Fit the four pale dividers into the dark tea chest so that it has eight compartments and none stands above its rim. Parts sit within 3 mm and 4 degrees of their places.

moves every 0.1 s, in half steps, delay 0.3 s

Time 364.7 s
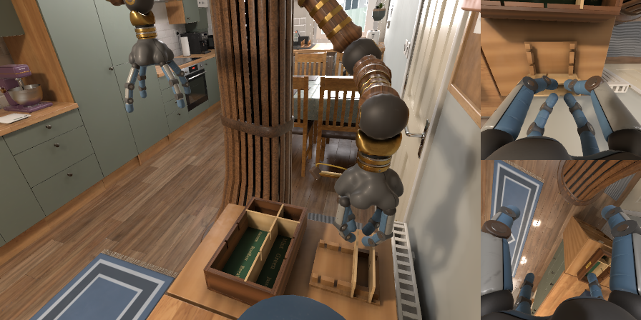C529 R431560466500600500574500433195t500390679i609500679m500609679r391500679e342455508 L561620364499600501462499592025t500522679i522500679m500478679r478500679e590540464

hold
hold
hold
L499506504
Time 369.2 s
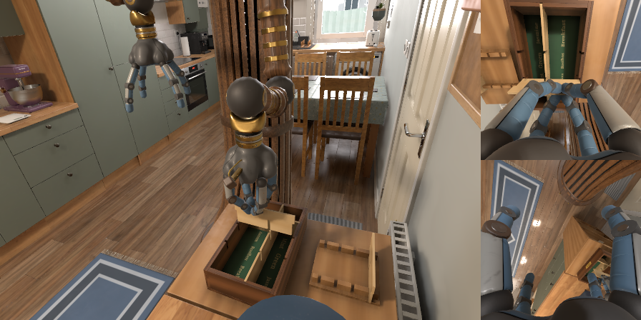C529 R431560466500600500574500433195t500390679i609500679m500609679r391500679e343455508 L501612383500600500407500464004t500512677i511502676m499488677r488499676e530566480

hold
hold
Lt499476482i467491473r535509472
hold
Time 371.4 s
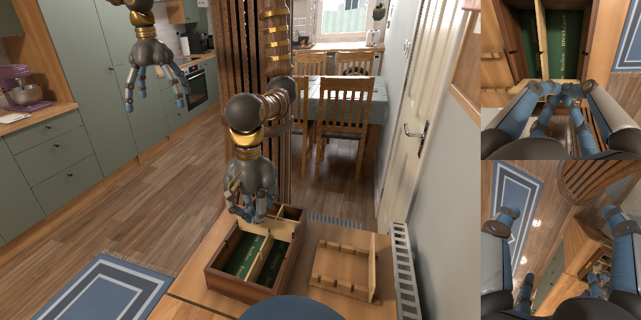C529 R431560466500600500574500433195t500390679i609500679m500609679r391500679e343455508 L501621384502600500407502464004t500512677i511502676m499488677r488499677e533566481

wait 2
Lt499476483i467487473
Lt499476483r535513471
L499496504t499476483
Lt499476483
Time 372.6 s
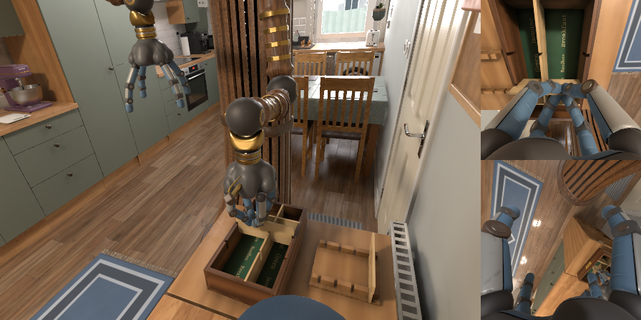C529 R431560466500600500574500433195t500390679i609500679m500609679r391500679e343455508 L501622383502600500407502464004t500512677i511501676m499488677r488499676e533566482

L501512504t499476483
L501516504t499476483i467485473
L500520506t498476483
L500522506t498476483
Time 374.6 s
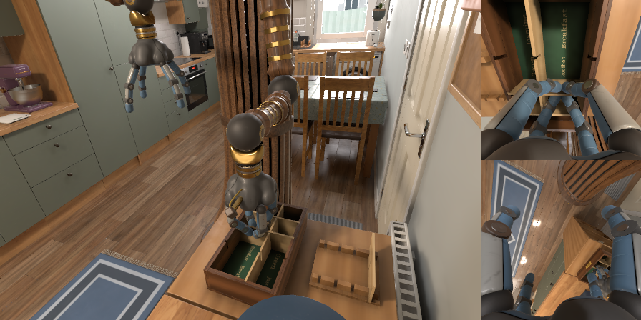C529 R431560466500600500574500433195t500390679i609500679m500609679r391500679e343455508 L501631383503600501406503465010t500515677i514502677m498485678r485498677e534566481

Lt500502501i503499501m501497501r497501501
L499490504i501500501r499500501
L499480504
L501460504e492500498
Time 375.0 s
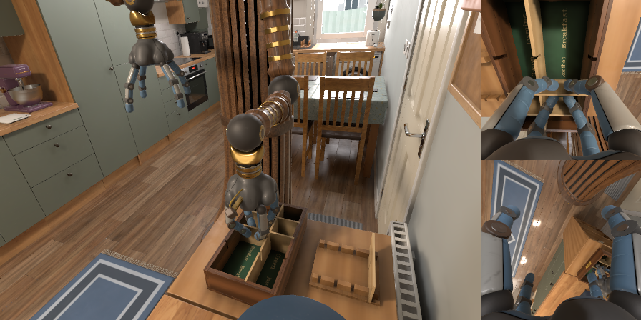C529 R431560466500600500574500433195t500390679i609500679m500609679r391500679e343455508 L501631383503600501406503465026t500523678i522500678m500478678r478500678e534566481

L505438504499502502500
L522440496500514500500
L542460485500528500500e515496477
L555474476502538501500e559490463
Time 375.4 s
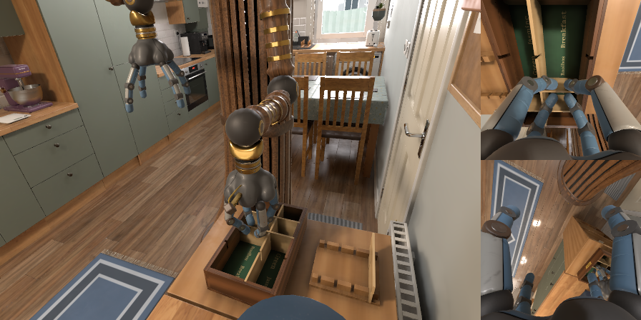C529 R431560466500600500574500433195t500390679i609500679m500609679r391500679e343455508 L501624383503600500406503465025t500522678i523500679m500477679r477500679e533566481

L573482465500550500500e594478450
L593492454499562502500
L605498447501568502500
L605498447501570502500
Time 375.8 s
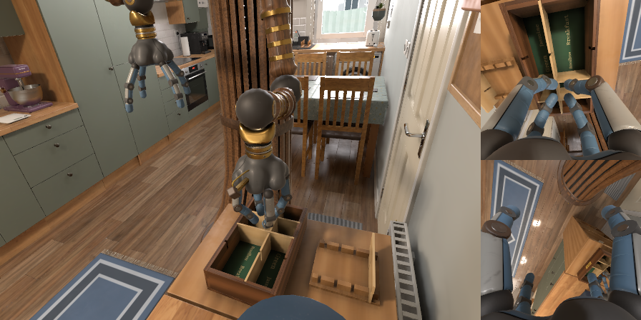C529 R431560466500600500574500433195t500390679i609500679m500609679r391500679e343455508 L510616378502600501401502488025t500522678i522500679m500477679r477500679e543564475

L603496447499572502500
L602496449499572502500
L602498450499570502500
L602498450499568502500
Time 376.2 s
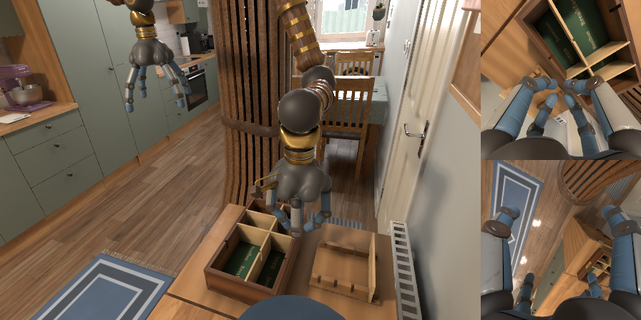C529 R431560466500600500574500433195t500390679i609500679m500609679r391500679e342455508 L533616366502600501408501539025t500522678i523500679m500477679r477500679e568553463

L593498454499562502500
L578502460498554501500
L553514474498538499500
L528524489498520499500
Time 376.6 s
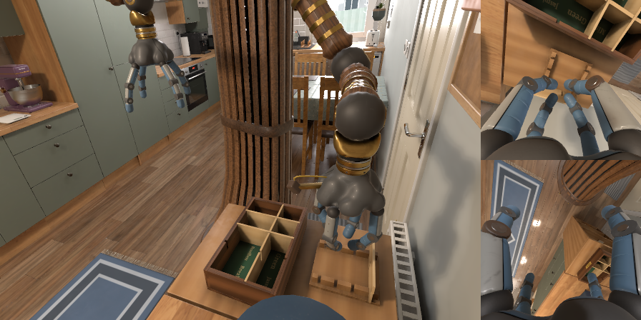C529 R431560466500600500574500433195t500390679i609500679m500609679r391500679e342455508 L555616354501600501440500580025t500522678i522500679m500477679r477500679e584539453

L509522498
L501514504
L499506504
L501502504
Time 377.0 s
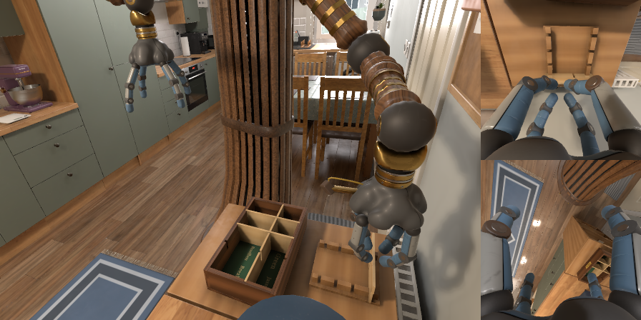C529 R431560466500600500574500433195t500390679i609500679m500609679r391500679e342455508 L565620348500600500462500592025t500522678i522500679m500477679r477500679e587536450

L501500504
hold
L499498502
hold
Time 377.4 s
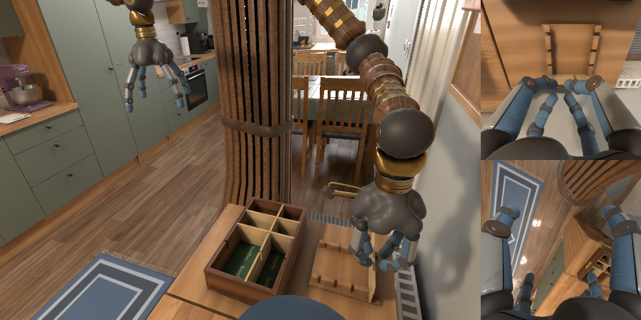C529 R431560466500600500574500433195t500390679i609500679m500609679r391500679e342455508 L565622349501600500461500592025t500522678i522500679m500477679r477500679e587536450

hold
hold
L501506504
L503516505
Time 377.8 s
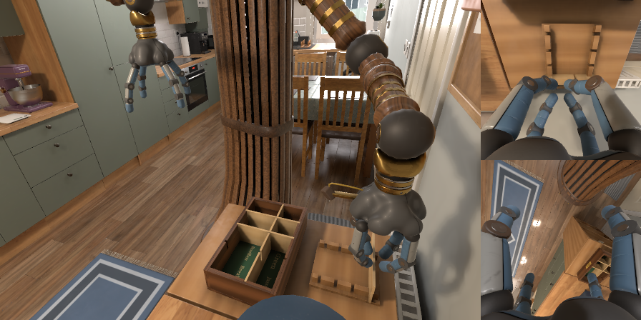C529 R431560466500600500574500433195t500390679i609500679m500609679r391500679e342455508 L565622348501600500461500592025t500522678i522500679m500477679r477500679e587536450

L501522504
L499524502
L499522502
L501516504t500498500i497500500m500502500r503500500
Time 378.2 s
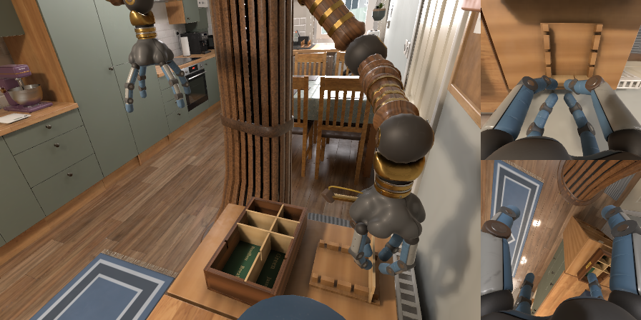C529 R431560466500600500574500433195t500390679i609500679m500609679r391500679e342455508 L565625349501600500461500592025t500522678i522500679m500477679r477500679e586537450

L501508504t500496500i495500500m500504500r505500500
Li494500500m500504500r505500500
Lt500496500i494500499m500505500r505500500
Lt500496500i494500499m500505500r505500500
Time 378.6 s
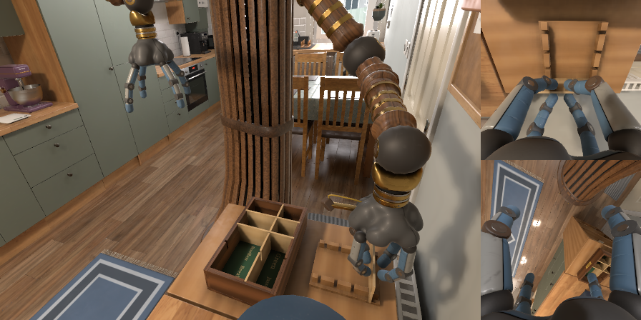C529 R431560466500600500574500433195t500390679i609500679m500609679r391500679e342455508 L565629349501600500461500592022t500521678i521500679m500479679r479500679e585537450

Lt500496500i494500500m500505500r505500500
Lt500496500i500499500m500505500r506500499
Lt500496498i493499496m500507496r508500496
Lt500486491i477499485m500523485r523501485
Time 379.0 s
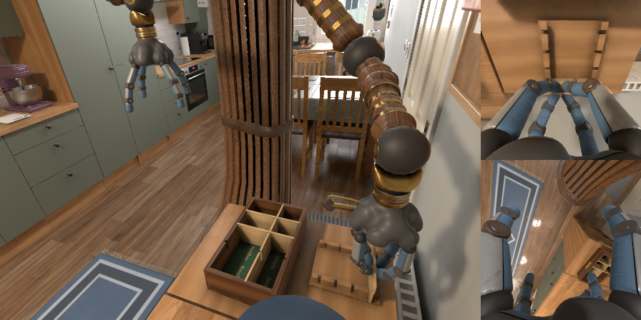C529 R431560466500600500574500433195t500390679i609500679m500609679r391500679e342455508 L565629349501600500461500592013t500516679i515501679m500484679r484500680e585537450

Lt500476483i463499472m501535473r536501472
L499496504t500474481i462498469m502537470r538502468
L499486504i464497470
L499472502i465497472m503535472r537503470
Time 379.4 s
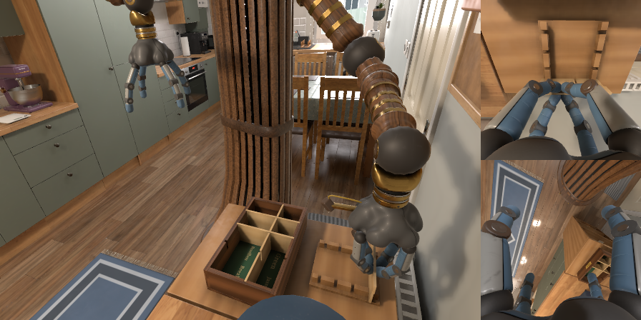C529 R431560466500600500574500433195t500390679i609500679m500609679r391500679e342455508 L565629349501600500461500592005t500513677i511502677m499488677r488498678e585537450

L501448502t500476483
L499428504500502500500
L497414503500504500500
L486414506502510501500
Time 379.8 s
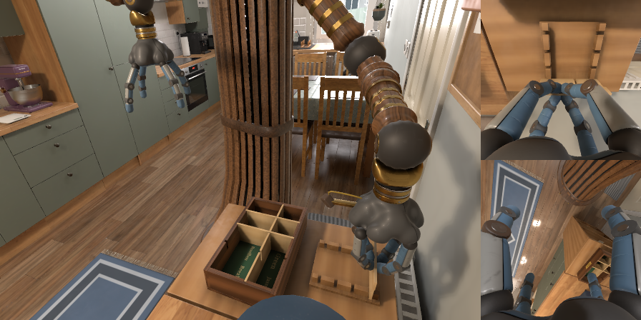C529 R431560466500600500574500433195t500390679i609500679m500609679r391500679e342455508 L565624349501600500461500592004t500512677i510502677m499488677r488498677e587536450

L452438515502530501500i465496472r537504471
L416466524500554500500e498496487
L393488531502568501500
L387496532502570501500i465495472m504535472r537505470
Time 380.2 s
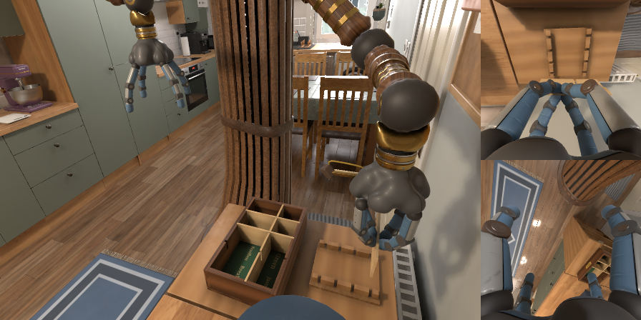C529 R431560466500600500574500433195t500390679i609500679m500609679r391500679e342455508 L560607350501600500472501596004t500512677i510502677m499488677r488498677e591532450

L389498532500572500500
L391498533500572500500
L391498533502572501500
L388498534501572502500
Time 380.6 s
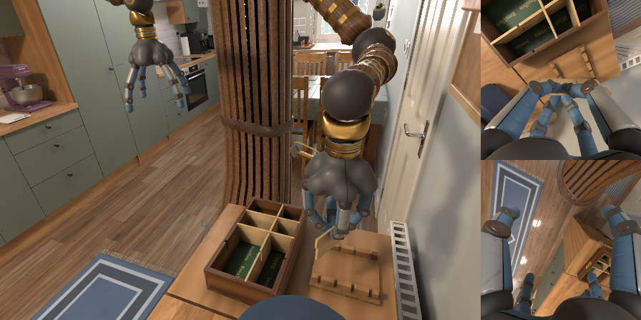C529 R431560466500600500574500433195t500390679i609500679m500609679r391500679e342455508 L536606356501600499524500597004t500512677i510502677m499488677r488498677e590531446

L389498532501570502500r537506470
L393498531502568501500
L404502528500562500500
L420508525499550502500
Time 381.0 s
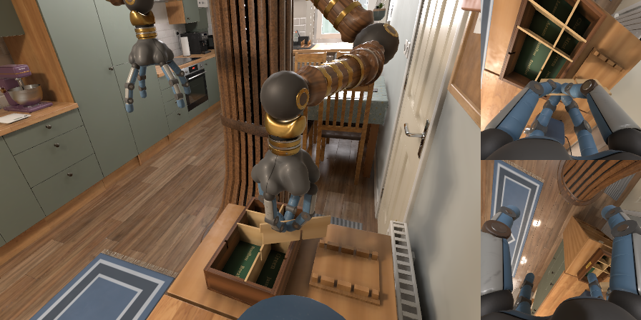C529 R431560466500600500574500433195t500390679i609500679m500609679r391500679e342455508 L512606363501600500572500570004t500512677i510502677m499488677r488498677e586528436

L449520517501532502500i465494472m505535472r537507470
L478528510499516502500
L494522505
L501510504
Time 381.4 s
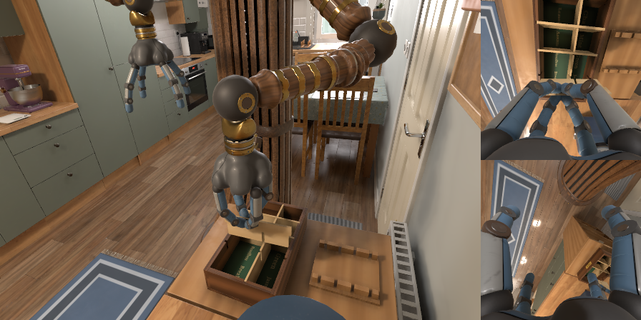C529 R431560466500600500574500433195t500390679i609500679m500609679r391500679e342455508 L495609367501600500592499538004t500512677i510502677m499488677r488498677e579526427

L501504504
L499502504t499476482i465493472r537508470
hold
L499498502
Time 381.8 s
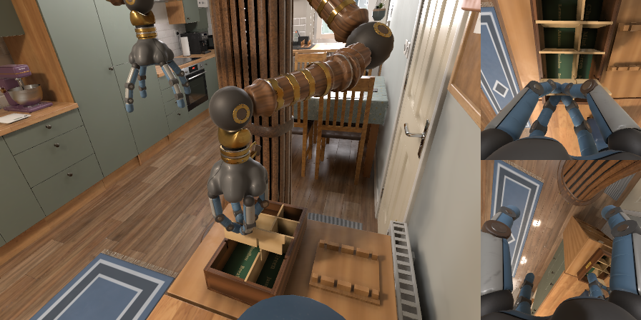C529 R431560466500600500574500433195t500390679i609500679m500609679r391500679e342455508 L494612368500600500593500536004t500512677i510502677m499488677r488498677e578527428

L501498502
hold
Lt499476483i465492472m506535473r537509470
L501500502
L501502502498500499500
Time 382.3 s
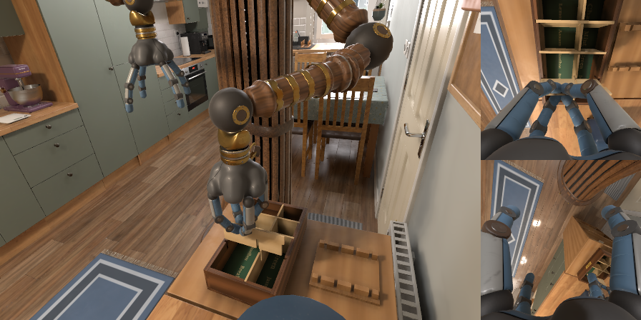C529 R431560466500600500574500433195t500390679i609500679m500609679r391500679e342455508 L494613368500600500593500536004t500512676i510502677m499488677r488499677e578528428

L501502502496500499500
L503504503496500501500
L503510503496500501500t499476482i465491471m507535472r537510469
L501518502
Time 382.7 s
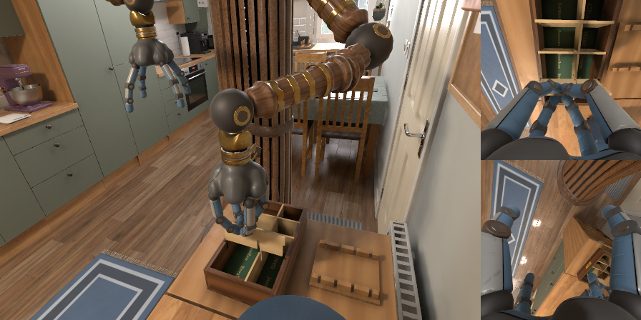C529 R431560466500600500574500433195t500390679i609500679m500609679r391500679e342455508 L494614367501600498593500536004t500512677i510502677m499488677r488499677e578528429

L501524502498500499500
L499532504
L499528502
L499518504
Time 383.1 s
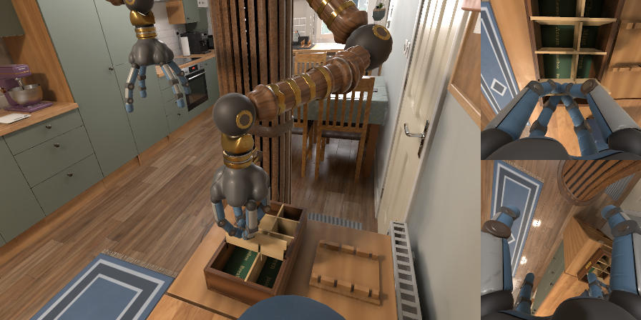C529 R431560466500600500574500433195t500390679i609500679m500609679r391500679e342455508 L495617367500600497593501536004t500512676i510502677m499488677r488499677e578529430

Lt499476483i465490472r537511469
hold
L501496502
hold
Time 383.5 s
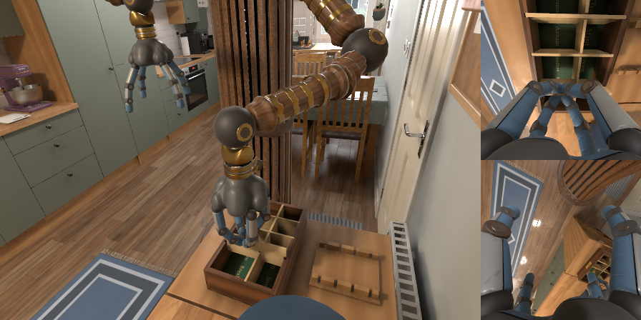C529 R431560466500600500574500433195t500390679i609500679m500609679r391500679e342455508 L495622367500600496593501536004t500512676i510502677m499488677r488499677e577531431

Lt499476483m508534473r537512469
Lt499476483i465489472
L499498502t499476483
L498498501t499476483
Lt499476483m509534473
Lt499476483r537513469
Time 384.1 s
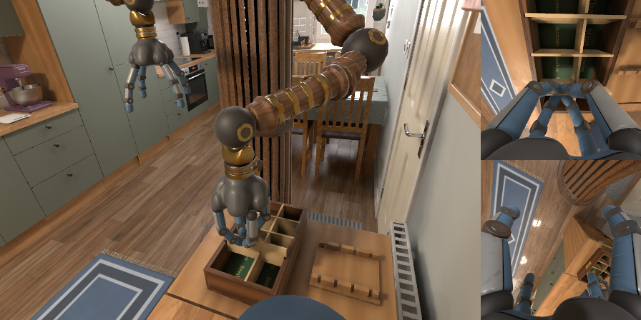C529 R431560466500600500574500433195t500390679i609500679m500609679r391500679e342455508 L495622367500600496593501536004t500512677i510502677m499488677r488499677e577531431

Lt499476483
Lt499476482
L501500504t499476482i465488471
L501502504501500498500t499476482
L501508504t499476483
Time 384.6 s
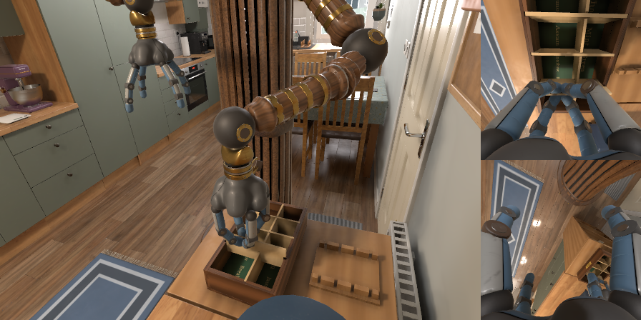C529 R431560466500600500574500433195t500390679i609500679m500609679r391500679e342455508 L494622367500600496593501536004t500512677i510502677m499488677r488499677e577531431

L499514502t499476483r537514469
L499520502t498476483
L499524504t498476482m510534473
L501522504t498476482i465487471
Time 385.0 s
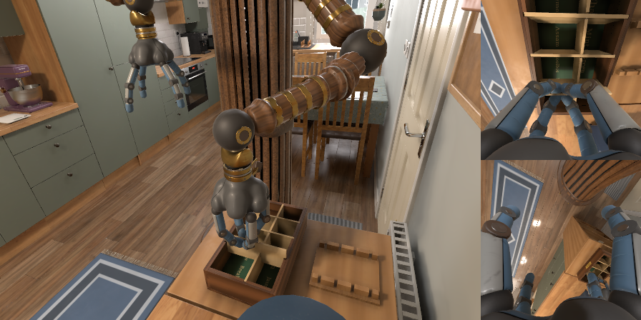C529 R431560466500600500574500433195t500390679i609500679m500609679r391500679e342455508 L495625367501600497593500536004t500512676i510502677m499488677r488499677e576531430

L501518502t498476482
L501512502t498476482
Lt498476482
Lt498476482r537515468
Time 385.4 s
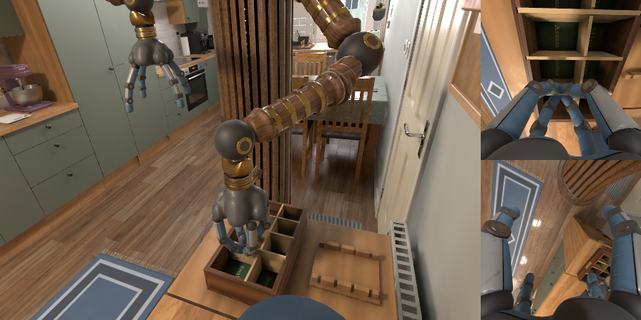C529 R431560466500600500574500433195t500390679i609500679m500609679r391500679e342455508 L495630367501600497593500536004t500512676i510502677m499488677r488499677e574533431

Lt498476482
Lt498476482
Lt499487492i481496487m504518488r522507485
Lt500499500i499500500m500501500r501500500
Lt500501500i501500500m500499500r499500500
Lt500501500i501499500m500499500r499500500
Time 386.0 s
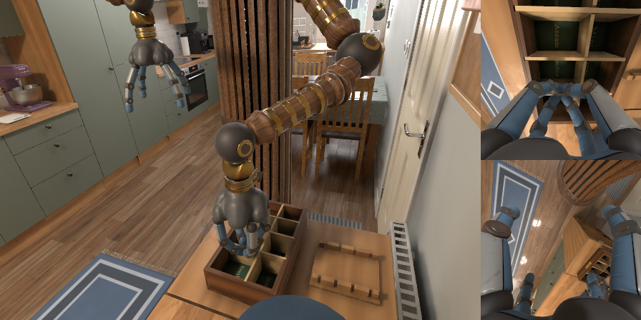C529 R431560466500600500574500433195t500390679i609500679m500609679r391500679e342455508 L495630367501600497593500536005t500513677i511502677m498488677r487499678e574533431

Lt500502499i502499499m501499499r499501499
Lt500502499i502499499m501498499r498501499
Lt500506500i508499500m501494500r493501500
L499498504t500508501i510498501m502492501r492502500
Lt500506502i509498502r493501501
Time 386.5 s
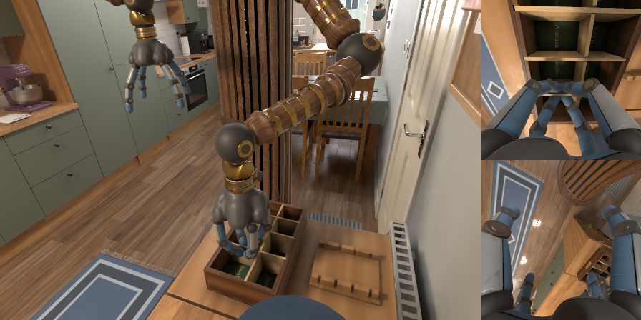C529 R431560466500600500574500433195t500390679i609500679m500609679r391500679e342455508 L495631367501600497593500536011t500516677i514502677m498485677r485498678e574533431

Lt500502502i504499502m501497502r497501501
L501492502t500506501i507500501m500493501r491501501
L501480502t500507500i507500500m500493500r489501501
L501460504t500506500i506500500m500493500r492500501
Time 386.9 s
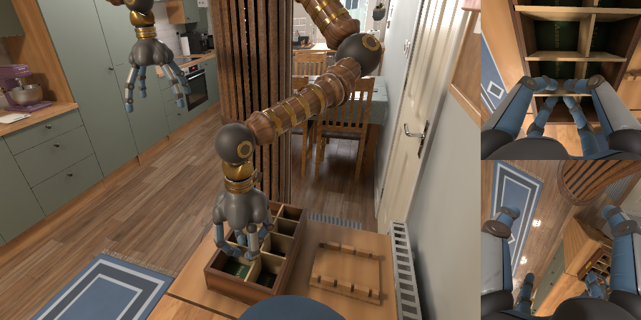C529 R431560466500600500574500433195t500390679i609500679m500609679r391500679e342455508 L494631367501600497593500536025t500523679i523500678m500478678r478499678e574533431

L502438507r497500500
L512420516
L527408531504502501500r501500500e544466500
L533408539
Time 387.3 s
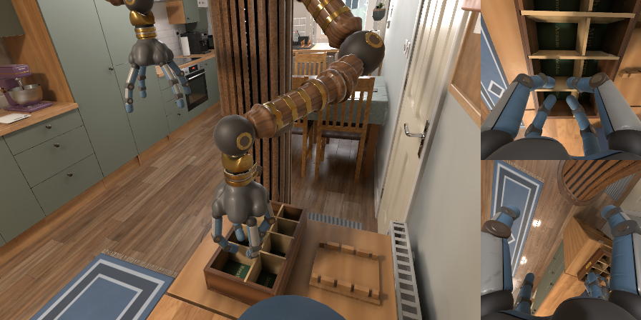C529 R431560466500600500574500433195t500390679i609500679m500609679r391500679e342455508 L495623368501600496593500536039t500529679i529500678m500471679r469500679e577531431

L532418534504500501500e536478513
L523438528504500499500e515502519
L513460518504500499500e499514518
L505478512e493514510
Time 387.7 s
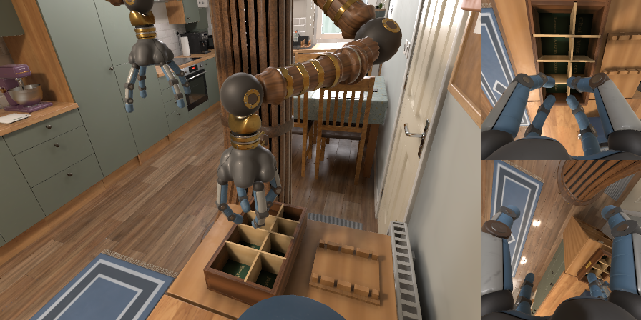C529 R431560466500600500574500433195t500390679i609500679m500609679r391500679e342455508 L501604374500600498593501536040t500530679i530500679m500470679r470500679e587525434

hold
hold
hold
hold
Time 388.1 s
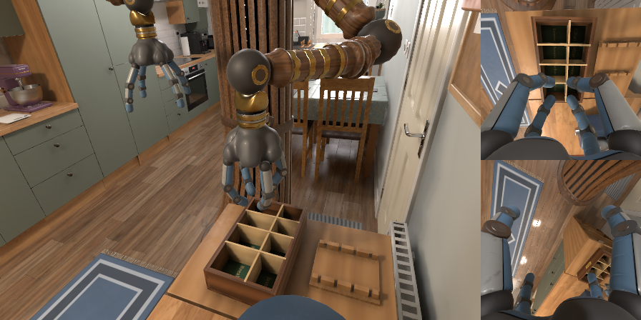C529 R431560466500600500574500433195t500390679i609500679m500609679r391500679e342455508 L503598376500600500593500536040t500530679i530500679m500470679r470500679e588527438

hold
hold
hold
hold
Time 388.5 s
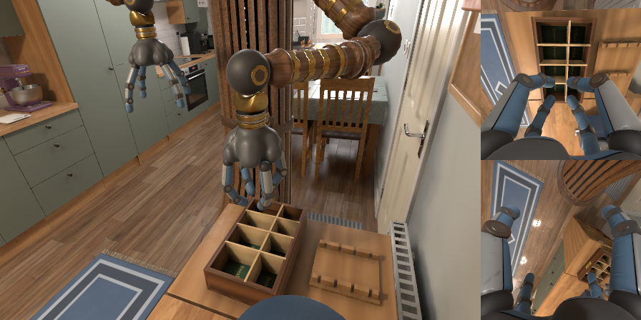C529 R431560466500600500574500433195t500390679i609500679m500609679r391500679e342455508 L503598376501600500593500536040t500530679i530500679m500470679r470500679e588527437

hold
hold
hold
hold
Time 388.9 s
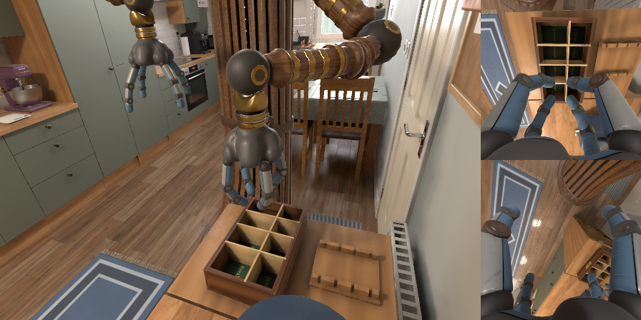C529 R431560466500600500574500433195t500390679i609500679m500609679r391500679e342455508 L503598376501600500593500536040t500530679i530500679m500470679r470500679e588527437

done
